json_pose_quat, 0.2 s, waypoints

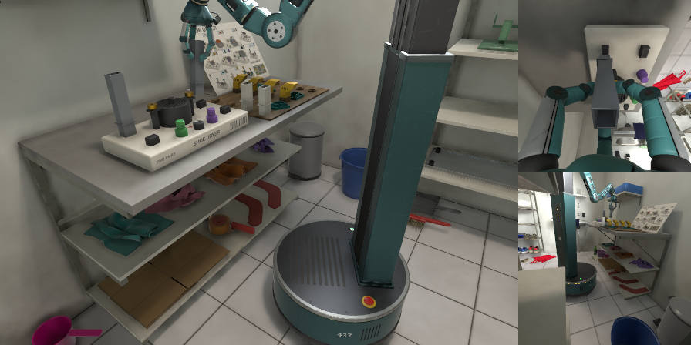R 525 -87 1021, 12 21 -97, -51 85 12, 22, tips 0 -20 151, 19 11 152, -14 8 149. Base. Camera 204 947 1199, 10 -86 -50, -99 -10 -2
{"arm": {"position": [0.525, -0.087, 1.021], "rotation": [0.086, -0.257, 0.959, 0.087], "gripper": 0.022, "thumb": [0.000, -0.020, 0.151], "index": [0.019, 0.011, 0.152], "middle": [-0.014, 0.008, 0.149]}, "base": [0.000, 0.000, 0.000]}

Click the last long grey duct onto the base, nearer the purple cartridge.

{"arm": {"position": [0.526, -0.085, 1.017], "rotation": [0.062, -0.258, 0.962, 0.065], "gripper": 0.007, "thumb": [0.001, 0.010, 0.132], "index": [-0.015, -0.014, 0.121], "middle": [0.011, -0.007, 0.131]}}
